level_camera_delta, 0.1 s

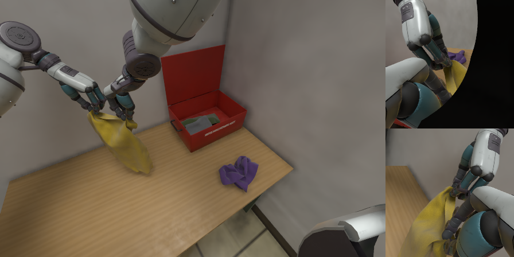R -236 350 415, 0 100 1, -89 0 45, 0, tips 21 53 151, 31 70 154, 6 63 151. L -381 351 456, 0 100 0, -100 0 5, 0, tips 22 -51 152, 29 -70 154, 6 -63 152. Base. Head -12 45. Camera 1546, 0 71 71, 100 0 0

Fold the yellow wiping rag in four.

R500500500500500500500t504521491i499483493m500500499 L500499500t502476489i500519492m500505498 B500500500
